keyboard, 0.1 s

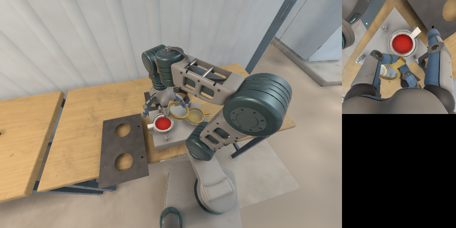R -30 474 351, 5 100 1, -24 0 97, 15, tips 0 -17 155, 98 0 156, 0 17 155, -98 0 156. Base. Head 7 55. Camera 685, 0 82 57, 100 0 0

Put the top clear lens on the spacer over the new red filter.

> a20 r2 s5 x14
